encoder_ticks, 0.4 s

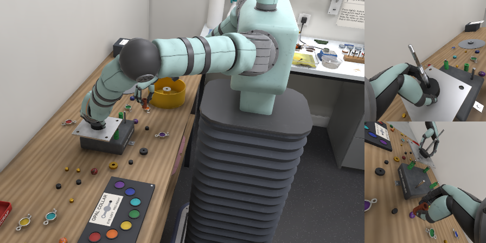R joints 31 31 -51 117 48 -88 61, 392 -37 115, 0 0 -100, 83 56 0, 11, tips 13 28 104, 20 52 106, 6 52 105. L joints 89 60 -124 95 41 7 90, 497 187 143, -16 -43 -89, -94 35 0, 40, tips 11 -14 105, 20 -67 105, 5 -67 105. Torso joints 342. Base. Camera 99 1081 822, 10 -82 -57, -98 -17 7
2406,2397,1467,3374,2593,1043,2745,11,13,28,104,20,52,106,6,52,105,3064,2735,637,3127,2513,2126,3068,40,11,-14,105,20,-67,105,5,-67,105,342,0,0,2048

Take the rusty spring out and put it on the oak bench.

2306,2464,1442,3364,2494,1201,2665,0,14,37,101,19,45,103,5,49,104,3066,2734,634,3126,2513,2128,3069,26,16,-48,94,19,-49,102,5,-50,100,342,0,0,2048
